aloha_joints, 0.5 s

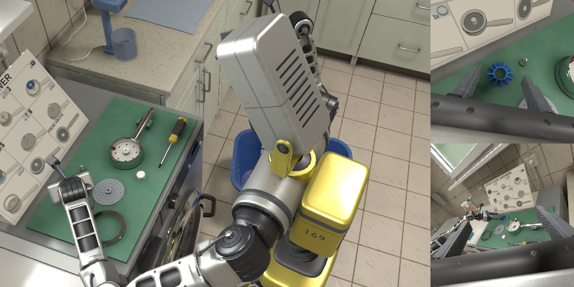R joints 6 42 54 132 -76 83 8, 348 -315 1194, 75 64 -15, 56 -75 -35, 110. L joints 55 39 -57 87 -120 51 5, 610 143 914, 58 -42 -70, -58 -82 1, 68. Torso joints 413. Base. Camera -58 604 1996, 26 -57 -78, -89 -46 3
[0.957, 0.678, -1.002, 1.518, -2.097, 0.886, 0.079, 0.62, 0.102, 0.731, 0.935, 2.311, -1.330, 1.449, 0.145, 1.00, 0.413, 0.000, 0.000, 0.000]

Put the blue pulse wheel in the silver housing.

[0.950, 0.652, -1.010, 1.477, -2.105, 0.858, 0.057, 0.62, 0.102, 0.731, 0.934, 2.311, -1.331, 1.449, 0.145, 1.00, 0.413, 0.000, 0.000, 0.000]
